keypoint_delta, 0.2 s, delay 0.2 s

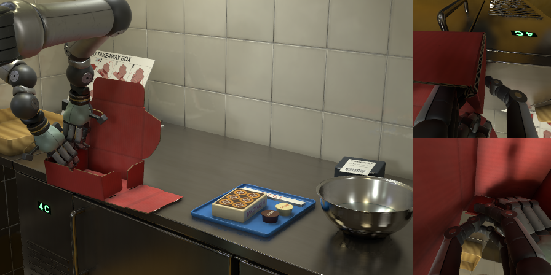R -381 539 1785, -12 96 23, -42 17 -89, 0, tips 0 -2 143, 23 -5 141, 0 10 144, -23 -6 141. L -414 599 1755, 38 87 31, -73 7 68, 4, tips 0 12 143, 23 -11 146, 0 -10 145, -23 -9 145. Base. Camera 632, 0 28 96, 100 0 0

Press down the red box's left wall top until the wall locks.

R501514500501501498501501498t500514492i500502501m500487498r500502501 L500500500504499496498500502t500489495i500506497m500508496r500507497 B500500500
